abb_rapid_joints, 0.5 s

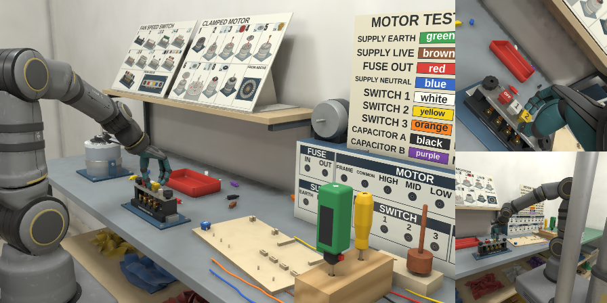R joints -13 -6 19 124 -32 33 55, 418 179 92, 1 0 -100, 100 2 1, 24, tips 12 21 105, 20 57 105, 6 57 105. Torso joints 413. Base. Camera -135 -810 442, 61 76 -23, 78 -63 0
MoveAbsJ [-13.4,-5.5,19.1,123.5,-32.4,33.2,54.8], vmax, fine, tool0;
g_MoveTo 23.7;
Set_thumb [12.0,21.0,104.8];
Set_index [19.8,57.3,105.2];
Set_middle [5.7,57.3,105.1];
Set_torso [412.6];
Set_base [0.0,0.0,0.0];

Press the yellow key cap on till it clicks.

MoveAbsJ [-12.8,-2.2,18.4,119.1,-32.2,34.5,53.8], vmax, fine, tool0;
g_MoveTo 24.2;
Set_thumb [12.3,21.4,104.9];
Set_index [19.8,57.2,105.2];
Set_middle [5.7,57.2,105.2];
Set_base [-0.1,-0.1,0.0];
